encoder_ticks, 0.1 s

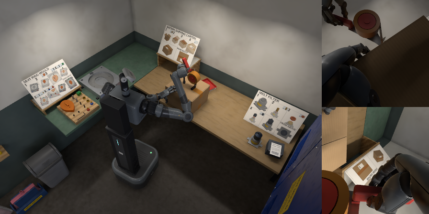R joints 31 66 20 131 77 -83 -63, 532 -301 411, 90 -26 -36, 19 96 -23, 17, tips 15 28 124, 25 59 124, 6 64 125, -14 43 56. L joints 41 9 -79 113 -38 -70 74, 404 -238 145, 62 -42 -66, -55 37 -75, 96, tips 16 37 106, 32 -130 106, 6 -131 107, -20 -130 104. Torso joints 600. Base. Camera -922 -904 1694, 56 34 -75, 50 -87 -2
2401,2801,2280,3540,2928,1102,1330,17,15,28,124,25,59,124,6,64,125,-14,43,56,2515,2153,1153,3334,1618,1256,2890,96,16,37,106,32,-130,106,6,-131,107,-20,-130,104,600,0,0,2048

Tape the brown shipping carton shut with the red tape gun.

2422,2805,2234,3549,2912,1121,1362,2,32,60,111,24,46,119,6,45,115,-14,43,56,2515,2153,1153,3332,1627,1256,2887,96,16,37,106,31,-125,110,6,-126,110,-21,-130,104,600,0,0,2048
